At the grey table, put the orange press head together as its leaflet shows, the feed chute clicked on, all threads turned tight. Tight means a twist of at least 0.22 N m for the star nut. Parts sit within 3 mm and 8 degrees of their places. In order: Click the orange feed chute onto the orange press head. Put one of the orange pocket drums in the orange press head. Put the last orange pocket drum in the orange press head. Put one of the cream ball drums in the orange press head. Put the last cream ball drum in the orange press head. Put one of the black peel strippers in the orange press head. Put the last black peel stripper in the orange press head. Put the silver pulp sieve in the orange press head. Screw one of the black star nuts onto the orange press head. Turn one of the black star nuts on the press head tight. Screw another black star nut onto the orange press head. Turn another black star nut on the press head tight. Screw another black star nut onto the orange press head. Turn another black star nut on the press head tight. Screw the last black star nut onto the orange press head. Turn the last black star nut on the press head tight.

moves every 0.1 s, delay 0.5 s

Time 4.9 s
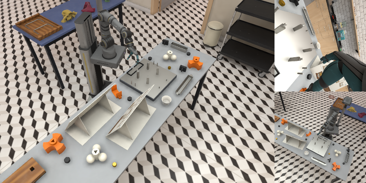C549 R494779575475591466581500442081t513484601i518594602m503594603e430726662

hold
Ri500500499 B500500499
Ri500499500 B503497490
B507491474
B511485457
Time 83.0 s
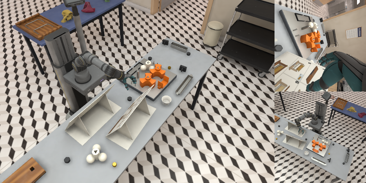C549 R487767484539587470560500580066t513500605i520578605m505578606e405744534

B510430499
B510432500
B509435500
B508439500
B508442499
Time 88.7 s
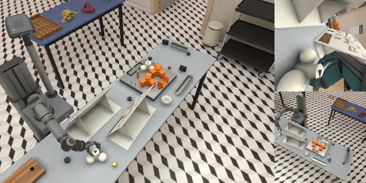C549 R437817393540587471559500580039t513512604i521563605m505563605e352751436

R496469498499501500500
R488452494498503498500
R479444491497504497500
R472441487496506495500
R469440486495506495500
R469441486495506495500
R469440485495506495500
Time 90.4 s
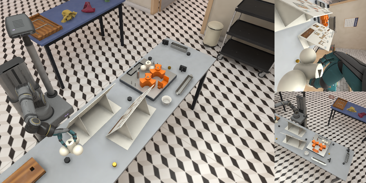C549 R408753379544574449575501566039t514512605i521563605m506563605e334733451

R489479494498503498500
hold
R499497499
hold
hold
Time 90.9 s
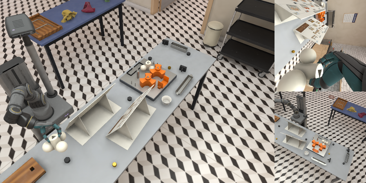C549 R397733374543568441580501560039t514512605i521563605m506563605e332734448

hold
B500502500
B499507500
B497513500
B496519500
B495524500
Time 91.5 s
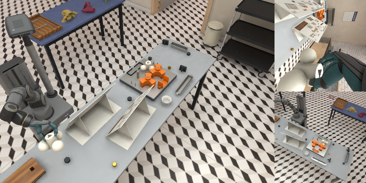C549 R396731373543567440581500559039t514512605i521563605m506563605e332735447

Rt503526494m499487497 B495530500
B494535500
B492539501
B491544501
B491549500
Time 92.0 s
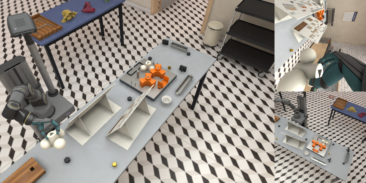C549 R400731379543567440581500559039t514512605i521563605m506563605e336735454

B490553500
Rt500526494i498486497m500488496 B489557500
B488560501
B488564501
B487567500
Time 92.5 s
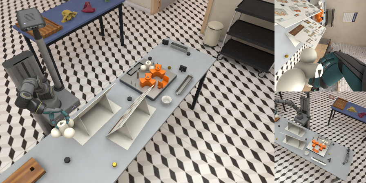C549 R408731396544567440581500559038t515512605i521563605m505562606e346735473

B487569500
B486571501
B486573501
B486575500
Rt499526494i498487497 B486576500
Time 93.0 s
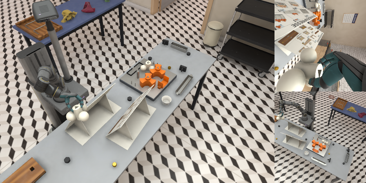C549 R424731424544567440581500559038t515512605i520563605m505562606e361735502

B485577501
B485577501
B485576500
B486576500
B486575501
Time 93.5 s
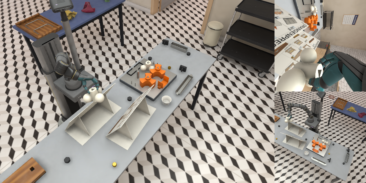C549 R444731462544567440580500559038t515512605i520563605m505562606e379735536

B486574501
B486571500
B487569500
B487567501
B488564501
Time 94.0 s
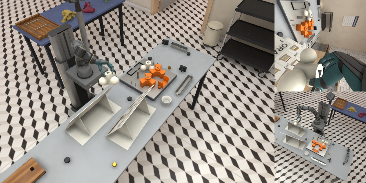C549 R461731494544567440580500560038t513512605i520563605m505562606e398735572

B488561500
B489557500
B490553500
B491548500
B491544500
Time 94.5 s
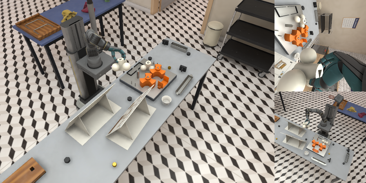C549 R479731527544567441580500560038t513512605i520563605m505562606e415735604

B492540501
B493535501
B495529500
B496524500
B496519500
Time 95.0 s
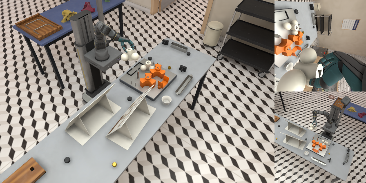C549 R492731552544567441580501560038t513512605i520563605m505562606e428735628

B497513500
B499508500
hold
hold
hold
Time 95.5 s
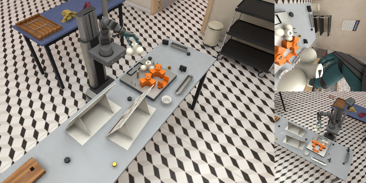C549 R500731568544567441580501560038t513512605i520563605m505562606e435735642

hold
hold
R502515501502500502500
R503532502505500503500
R505549502508501505500
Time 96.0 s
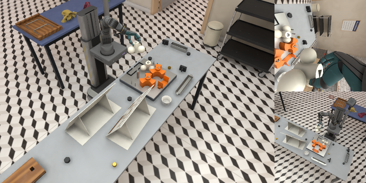C549 R501731569544567441580500560038t513512605i520563605m505562606e436735643

R506558502509501506500
R506562502509501507500
R507564503510500507500
R506564503510500507500
R507563502510500507500
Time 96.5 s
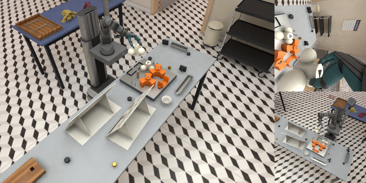C549 R502743570541573445580500559038t513512605i520563605m505562606e435733646

R505555502508501506500
R504544502506501504500
R502526501
R501512500501500501500
R500502500
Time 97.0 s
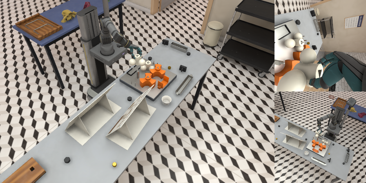C549 R505772571532584456581500559038t513512605i520563605m505562606e436734645

hold
hold
hold
hold
R501506500501500500500
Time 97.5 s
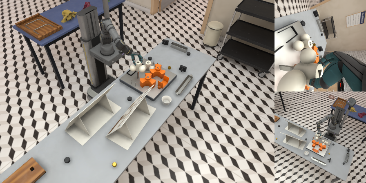C549 R505781572530586459581500558038t513512605i520563605m505562606e437735643

R501512501501499500500
R501517501
R500516500
R500515500
R500516500
R500518500
R500521500
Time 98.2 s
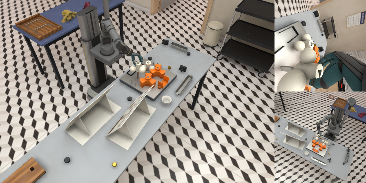C549 R506785572530587460581499559038t513512605i520563605m505562606e438735643

R499525500
R499528500
R500529500
R500528500
R500522500
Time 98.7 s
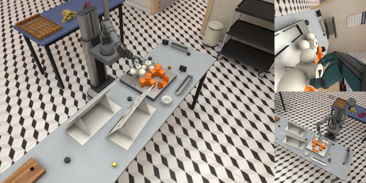C549 R506792572530587460581499559038t513512605i520563605m505562606e438736642

R500515500
R500507500
hold
hold
hold
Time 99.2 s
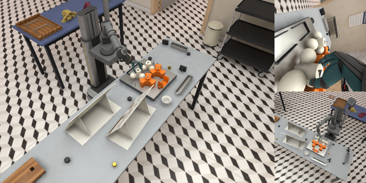C549 R505805572530587460581499559038t513512605i520563605m505562606e438738639

Rt501520497i499490499m500490497
Rt500507499i500497499m500497499
Rt500499500i500501500m500501500
Rt500499500m500501500
Rt500499500i500502500m500502500
Rt500498500i500502500m500502500
Rt500496500i500506500m500507500
Rt500492499i500509500m500510499
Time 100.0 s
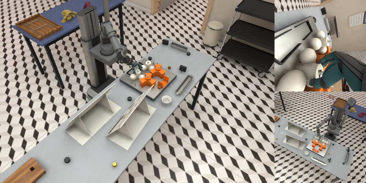C549 R505807572530587460581499559042t513510605i520564605m505564606e438738638

Rt500495500
Rt500498500
Rm500501500
hold
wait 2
R500497500
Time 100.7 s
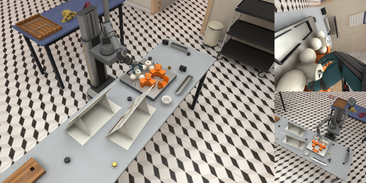C549 R505807572530587460581499559059t513503605i520574605m505575605e438738638

R502486501
R506473503501499500500
R521470513501495500500
R537475523500492500500
R549484532500489500500
R554489535500488500500t500503500i500497500m500497500
R555491535500488500500t500505500i500494500m500495500
R555491535500488500500m500495500
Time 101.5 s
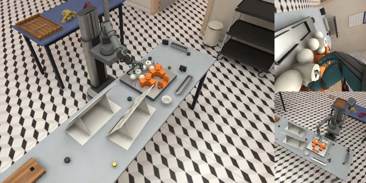C549 R508800573531587461580499560059t513503605i520574605m505575605e439737640

R555491535500488500500t500505500i500496500m500495500
R555491536500488500500t500502500i500499500m500499500
R555491535500488500500t500510499i500495500m500495499
R553491534500488499500t500501500i500499500m500499500
R545493529500490499500t500509499i500495500m500495499
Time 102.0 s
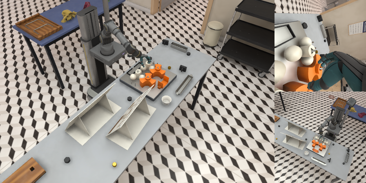C549 R528794587536587466569500572052t513506605i520570605m505571605e447739640

R534495522500492499500t500497500i500502500m500501500
R519497513
R508498505
Ri500501500
hold
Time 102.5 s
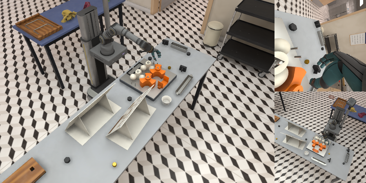C549 R552791603541587473555500584041t513513604i520566605m505567605e460748639

hold
hold
B506505500
B515513500
B526522501
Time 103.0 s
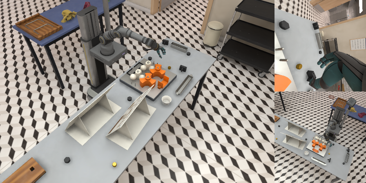C549 R559790608543587475550500586044t513511604i520568605m505567605e464751639

B535530501
B543536501
B547540501
B548541501
B547540501
B543537501
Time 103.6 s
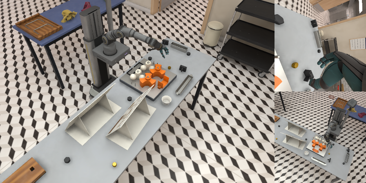C549 R575789608543587476550499587044t513511604i520568605m505567605e476751639

B536531501
B527523500
B516513500
hold
hold
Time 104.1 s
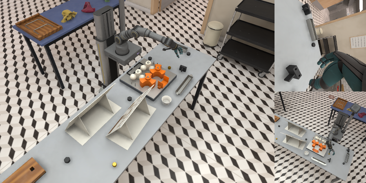C549 R607790610543587476550500587044t513511604i520568605m505567605e508751641

hold
hold
hold
hold
R499512500
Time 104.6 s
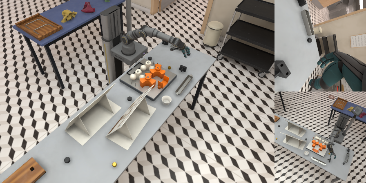C549 R613790610543587476550499587044t513511604i520568605m505567605e518751641

R499526500
R498541500
R498547500
R498544500499500500500
R499534500
R499520500
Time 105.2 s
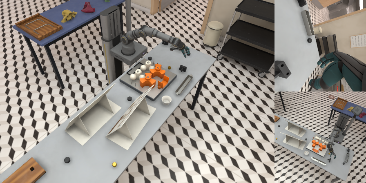C549 R613793611543587476550499587044t513511604i520568605m505567605e517751641

hold
hold
hold
hold
R503509494
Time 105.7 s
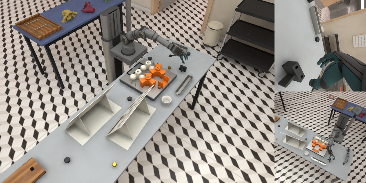C549 R613810611543587475550500587044t513511604i520568605m505567605e517753639

R507518489
R508527487
R506528490
R503526494500500499500
R501522497
R500513499
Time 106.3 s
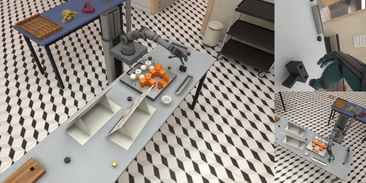C549 R614814609543587475550500587044t513511604i520568605m505567605e518755637

hold
hold
Rt500503500i500497500m500498500
Rt500505500i500495500m500496500
Ri500495500m500496500
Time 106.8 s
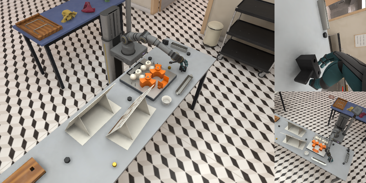C549 R616824606544587475550500587044t513511604i520568605m505567605e521762635

Rt500505500i500495500m500496500
Ri500495500m500496500
Rt500504500i500495500m500496500
Ri500495500m500496500
Rt499504500i500495500m500496500
Ri500495500m500496500
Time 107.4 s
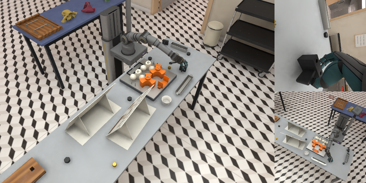C549 R616825606544586475550500587036t513515604i520563605m505564605e521762634

Rt500504500i500495500m500496500
Rt500504500i500495500m500496500
Rt500499500i500499500m500496500
Rt500499500m500496501
Rt500502499i499498499m500501500
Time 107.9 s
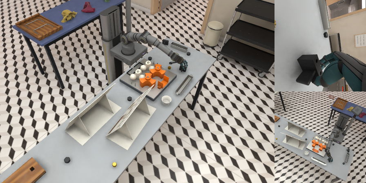C549 R616825606544586475550500587024t513520604i520555605m505558605e521762634

Rt501510498i499494499m500499499
Rt502517495i499491497m500496497
Rt502521494i498489496m500492496
Rt502519494i498489496
hold
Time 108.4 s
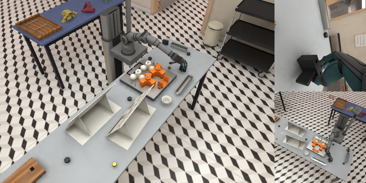C549 R616824606544586475550500587021t512520605i520553606m505553606e521762634

hold
R499491500
R499482501
R496472505
R494469510500499501500
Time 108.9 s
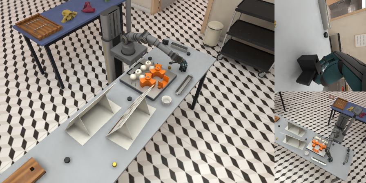C549 R616825606544586475550500587017t512523604i520552605m505553604e521762634

R493471512
R494475510
R494473506
R491468503500501500500
R476466501500503500500
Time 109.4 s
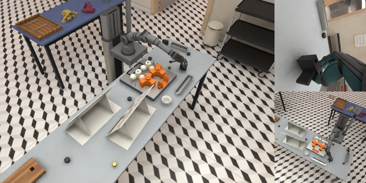C549 R615817608544586475550500587017t513523604i520552605m506553604e519757636

R459468501500505500500
R445472502500506500500
R440475502501506500500
R440477502501506500500
R442478501501506500500
